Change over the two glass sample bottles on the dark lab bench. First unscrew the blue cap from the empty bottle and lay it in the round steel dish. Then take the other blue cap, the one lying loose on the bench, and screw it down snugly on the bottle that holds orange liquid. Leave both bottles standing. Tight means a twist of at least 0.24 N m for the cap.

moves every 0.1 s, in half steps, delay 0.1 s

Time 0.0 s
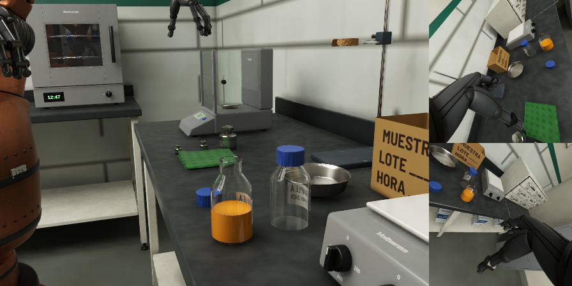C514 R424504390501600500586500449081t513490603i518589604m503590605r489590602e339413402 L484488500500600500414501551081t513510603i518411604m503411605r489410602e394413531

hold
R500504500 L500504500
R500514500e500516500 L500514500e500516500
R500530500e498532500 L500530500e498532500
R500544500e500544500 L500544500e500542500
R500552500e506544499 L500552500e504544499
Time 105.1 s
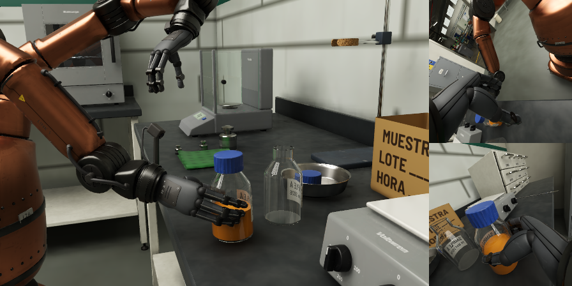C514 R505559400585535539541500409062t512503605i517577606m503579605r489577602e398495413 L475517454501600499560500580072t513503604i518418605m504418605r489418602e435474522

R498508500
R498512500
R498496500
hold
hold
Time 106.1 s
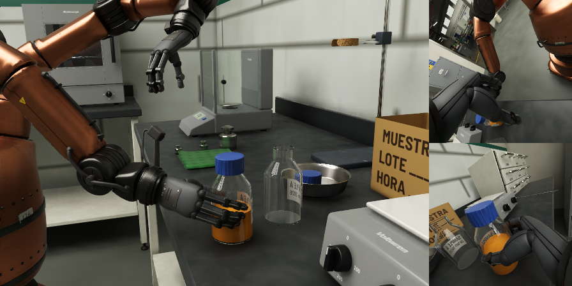C514 R505560400585535539541500409062t513503605i517577606m503579605r489576602e398496413 L475517454501600499560500580072t513503604i518418605m504418605r489418602e435474522

Rt500499500i500501500m500501500r500501500
Rt500497500i500503500m500504500r500504500
Rt501495499i500504501m500506500r500506500
Rt501484497i500508500m500510500r500511500
Rt500487498i500508499r501508500
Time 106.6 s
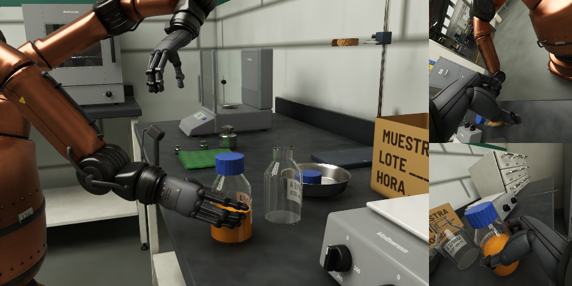C514 R505560400585535539541500409073t513497604i517582606m503584605r489581602e398496413 L475517454501600499560500580072t513503604i518418605m504418605r489418602e435474522

Rt500493499m500504500r500506500
Rt499501501r500503500
hold
hold
hold
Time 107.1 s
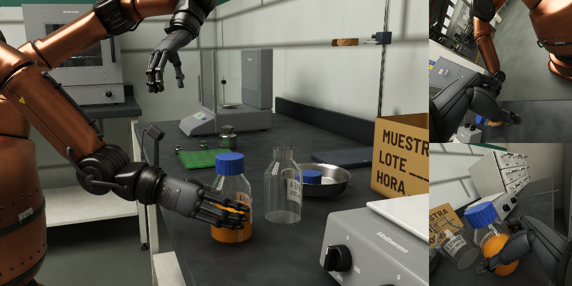C514 R504560400585535539541500409081t513489603i517589604m503590605r489590602e398496413 L475517454501600499560500580072t513503604i518418605m504418605r489418602e435474522

Rt500501500
hold
R498498498
hold
hold
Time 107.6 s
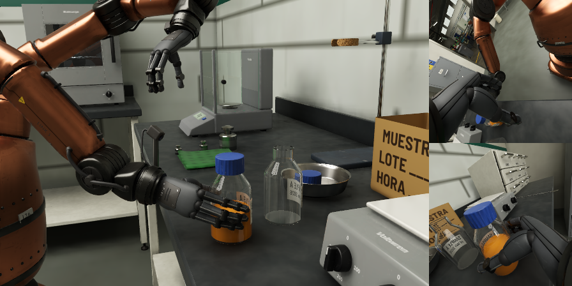C514 R504560399585535539541500409081t513490603i517589604m503590605r489590602e398496413 L475517454501600499560500580072t513503604i518418605m504418605r489418602e435474522

hold
R494498499
R476490489
R457478480
R438470472
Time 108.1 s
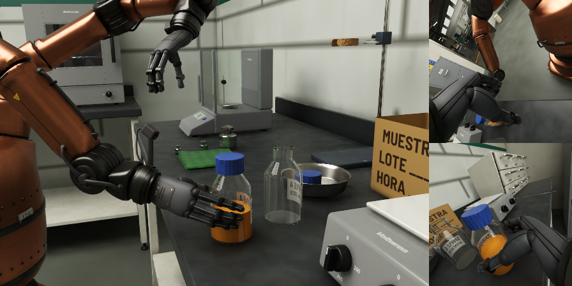C514 R501558398585535539541500409081t513490603i517589604m503590605r489590602e397493412 L475517454501600499560500580072t513503604i518418605m504418605r489418602e435474522

R425466468
R423464464500500500500
R425466466
R440472474e467454480
R457480482
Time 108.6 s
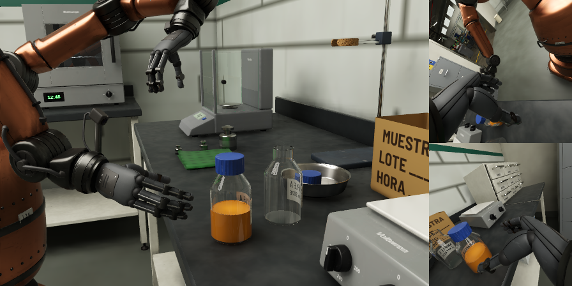C514 R482550389586535538541500409081t513490603i517589604m503590605r489590602e387477403 L475517454501600499560500580072t513503604i518418605m504418605r489418602e435474522

R479490491
hold
hold
hold
hold
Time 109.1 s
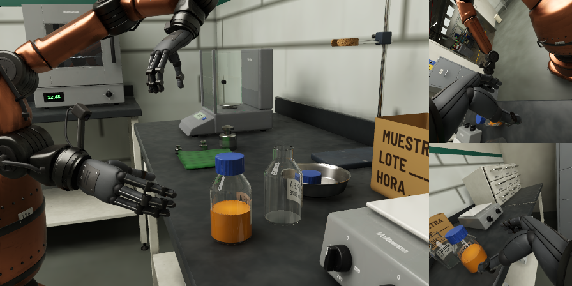C514 R478548387585535539541500409081t513490603i517589604m503590605r489590602e384473401 L475517454501600499560500580072t513503604i518418605m504418605r489418602e435473522

hold
hold
hold
hold
hold
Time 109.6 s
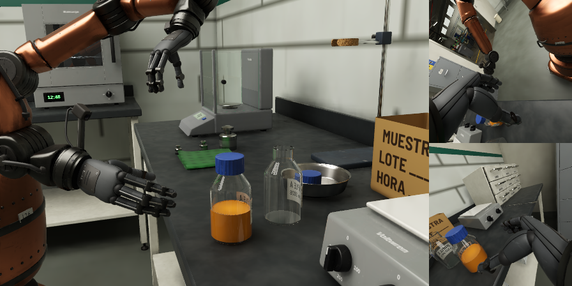C514 R478548387585535539541500409081t513490603i517589604m503590605r489590602e384473401 L475517454501600499560500580072t513503604i518418605m504418605r489418602e435473522

hold
hold
hold
hold
hold
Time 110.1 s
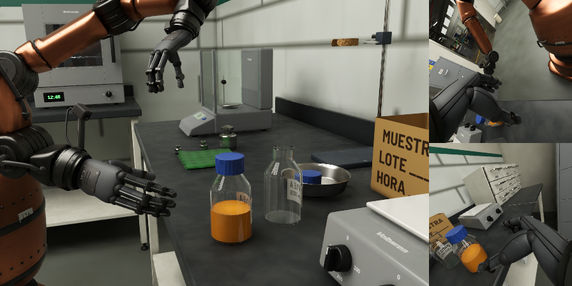C514 R478548387585535539541500409081t513490603i517589604m503590605r489590602e384473401 L475517454501600499560500580072t513503604i518418605m504418605r489418602e435473522

hold
hold
hold
hold
hold
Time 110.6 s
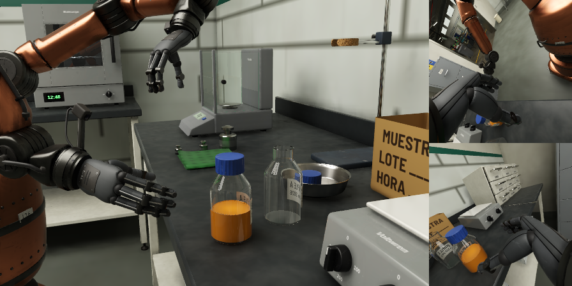C514 R478548387585535539541500409081t513490603i517589604m503590605r489590602e384473401 L475517454501600499560500580072t513503604i518418605m504418605r489418602e435473522

hold
hold
hold
hold
hold
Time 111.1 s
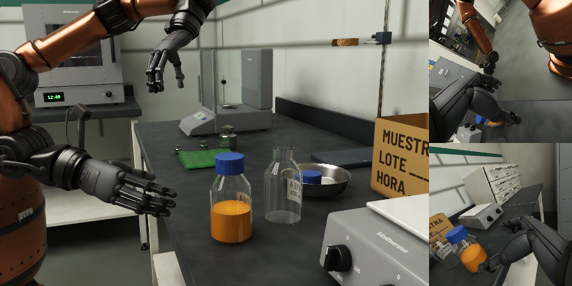C514 R478548387585535539541500409081t513490603i517589604m503590605r489590602e384473401 L475517454501600499560500580072t513503604i518418605m504418605r489418602e435473522

hold
hold
hold
hold
hold
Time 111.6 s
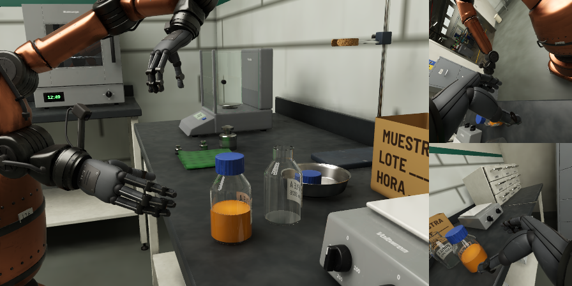C514 R478548387585535539541500409081t513490603i517589604m503590605r489590602e384473401 L475517454501600499560500580072t513503604i518418605m504418605r489418602e435473522

hold
hold
hold
hold
hold
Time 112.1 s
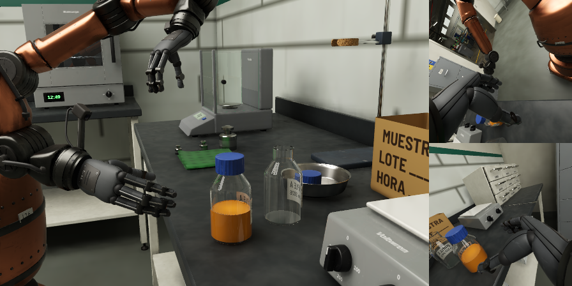C514 R478548387585535539541500409081t513490603i517589604m503590605r489590602e384473401 L475517454501600499560500580072t513503604i518418605m504418605r489418602e435473522

hold
hold
hold
hold
hold
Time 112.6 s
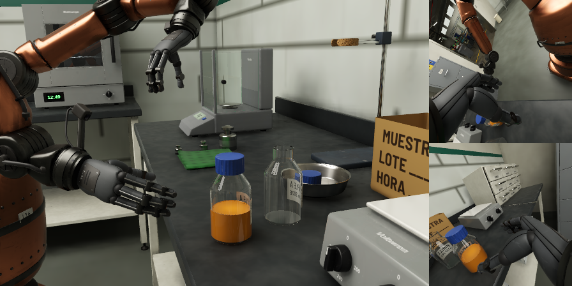C514 R478548387585535539541500409081t513490603i517589604m503590605r489590602e384473401 L475517454501600499560500580072t513503604i518418605m504418605r489418602e435473522

hold
hold
hold
hold
hold
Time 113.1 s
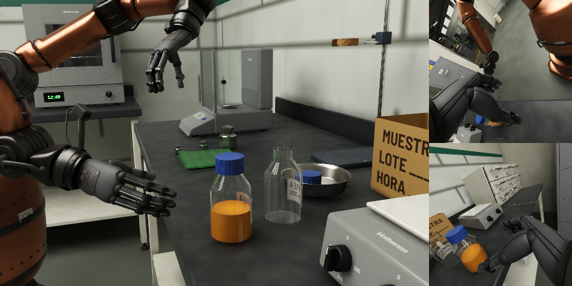C514 R478548387585535539541500409081t513490603i517589604m503590605r489590602e384473401 L475517454501600499560500580072t513503604i518418605m504418605r489418602e435473522

hold
hold
hold
hold
hold
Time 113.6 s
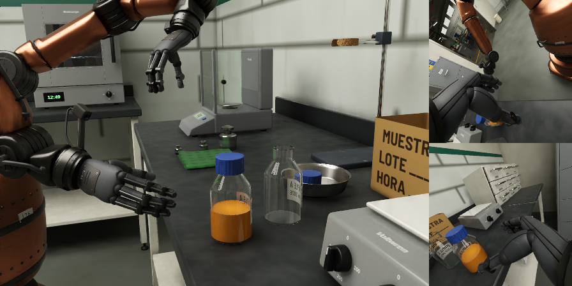C514 R478548387585535539541500409081t513490603i517589604m503590605r489590602e384473401 L475517454501600499560500580072t513503604i518418605m504418605r489418602e435473522

hold
hold
hold
hold
hold
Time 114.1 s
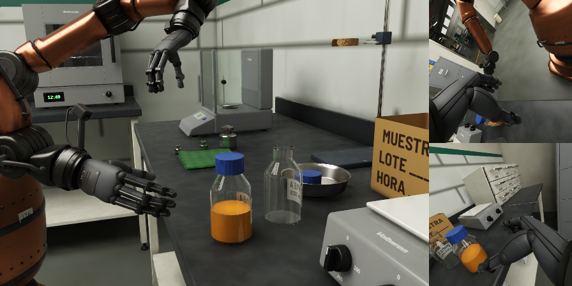C514 R478548387585535539541500409081t513490603i517589604m503590605r489590602e384473401 L475517454501600499560500580072t513503604i518418605m504418605r489418602e435473522

hold
hold
hold
hold
hold
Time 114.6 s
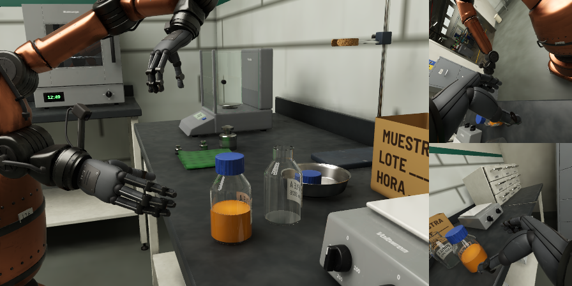C514 R478548387585535539541500409081t513490603i517589604m503590605r489590602e384473401 L475517454501600499560500580072t513503604i518418605m504418605r489418602e435473522

hold
hold
hold
hold
hold
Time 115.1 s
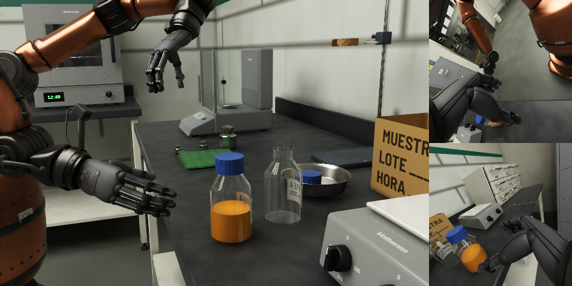C514 R478548387585535539541500409081t513490603i517589604m503590605r489590602e384473401 L475517454501600499560500580072t513503604i518418605m504418605r489418602e435473522

hold
hold
hold
hold
hold
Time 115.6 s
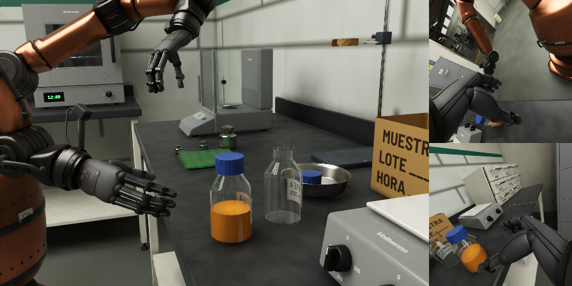C514 R478548387585535539541500409081t513490603i517589604m503590605r489590602e384473401 L475517454501600499560500580072t513503604i518418605m504418605r489418602e435473522

hold
hold
hold
hold
hold
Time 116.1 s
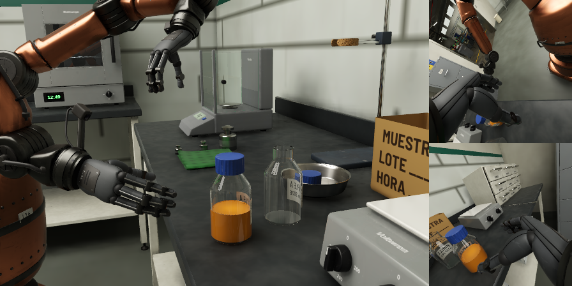C514 R478548387585535539541500409081t513490603i517589604m503590605r489590602e384473401 L475517454501600499560500580072t513503604i518418605m504418605r489418602e435473522

hold
hold
hold
hold
hold
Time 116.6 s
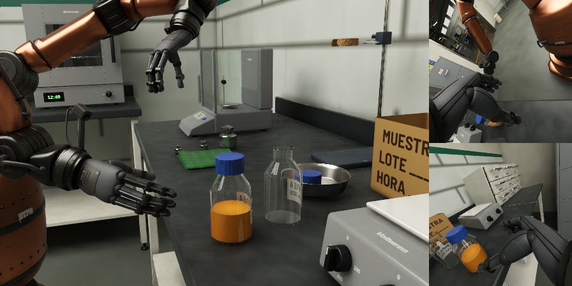C514 R478548387585535539541500409081t513490603i517589604m503590605r489590602e384473401 L475517454501600499560500580072t513503604i518418605m504418605r489418602e435473522

hold
hold
hold
hold
hold
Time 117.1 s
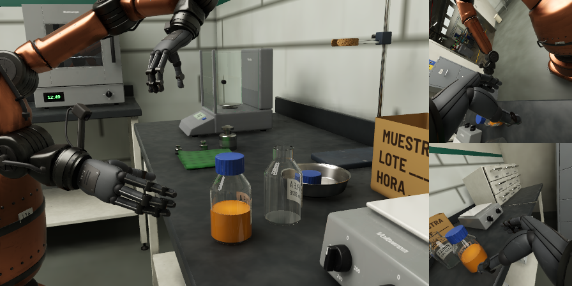C514 R478548387585535539541500409081t513490603i517589604m503590605r489590602e384473401 L475517454501600499560500580072t513503604i518418605m504418605r489418602e435473522

hold
hold
hold
hold
hold
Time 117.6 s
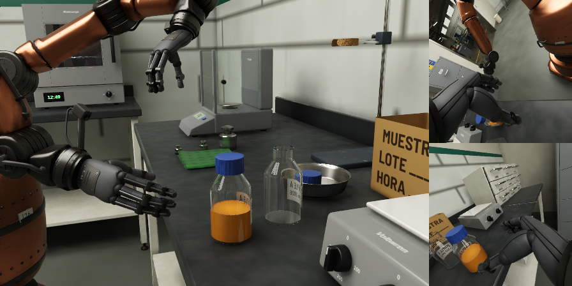C514 R478548387585535539541500409081t513490603i517589604m503590605r489590602e384473401 L475517454501600499560500580072t513503604i518418605m504418605r489418602e435473522

hold
hold
hold
hold
hold
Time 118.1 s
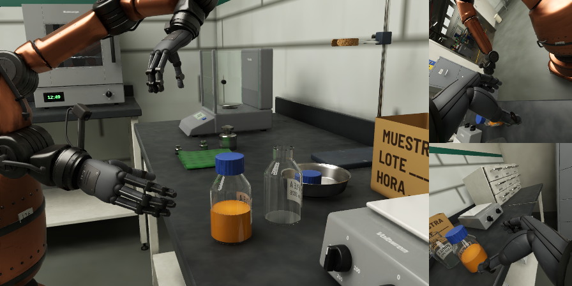C514 R478548387585535539541500409081t513490603i517589604m503590605r489590602e384473401 L475517454501600499560500580072t513503604i518418605m504418605r489418602e435473522

hold
hold
hold
hold
hold
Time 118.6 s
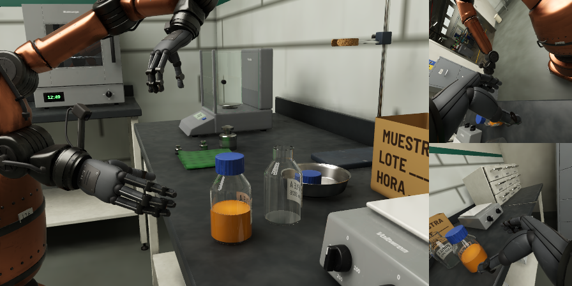C514 R478548387585535539541500409081t513490603i517589604m503590605r489590602e384473401 L475517454501600499560500580072t513503604i518418605m504418605r489418602e435473522

hold
hold
hold
hold
hold
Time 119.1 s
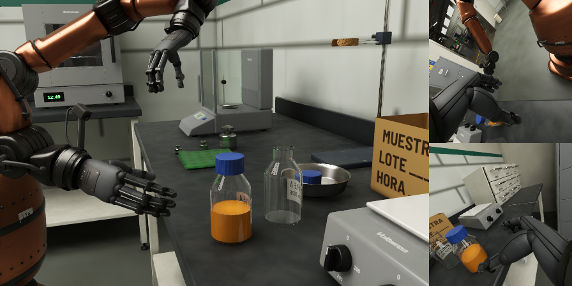C514 R478548387585535539541500409081t513490603i517589604m503590605r489590602e384473401 L475517454501600499560500580072t513503604i518418605m504418605r489418602e435473522

hold
hold
hold
hold
hold
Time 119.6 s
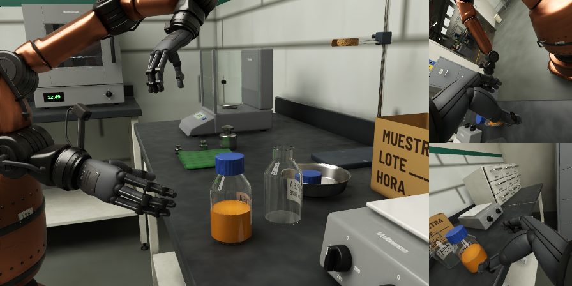C514 R478548387585535539541500409081t513490603i517589604m503590605r489590602e384473401 L475517454501600499560500580072t513503604i518418605m504418605r489418602e435473522

hold
hold
hold
hold
hold
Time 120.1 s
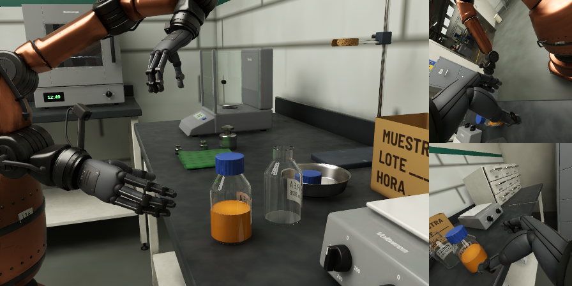C514 R478548387585535539541500409081t513490603i517589604m503590605r489590602e384473401 L475517454501600499560500580072t513503604i518418605m504418605r489418602e435473522

hold
hold
hold
hold
hold
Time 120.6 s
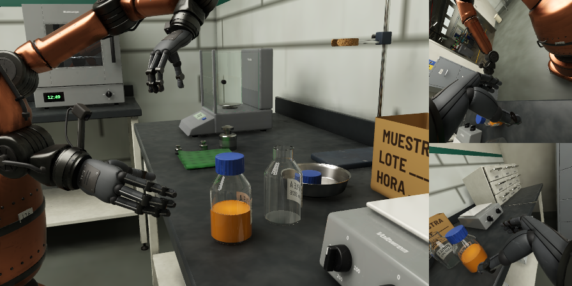C514 R478548387585535539541500409081t513490603i517589604m503590605r489590602e384473401 L475517454501600499560500580072t513503604i518418605m504418605r489418602e435473522

hold
hold
hold
hold
hold
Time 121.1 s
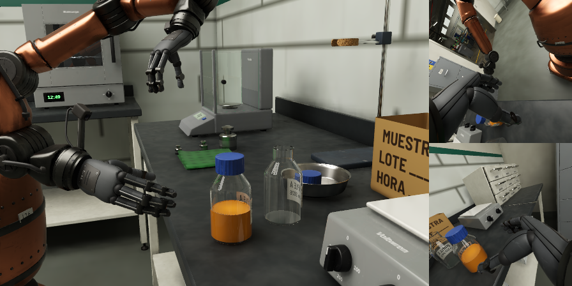C514 R478548387585535539541500409081t513490603i517589604m503590605r489590602e384473401 L475517454501600499560500580072t513503604i518418605m504418605r489418602e435473522

hold
hold
hold
hold
hold
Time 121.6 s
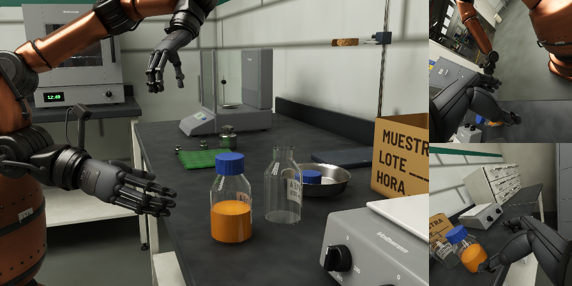C514 R478548387585535539541500409081t513490603i517589604m503590605r489590602e384473401 L475517454501600499560500580072t513503604i518418605m504418605r489418602e435473522

done
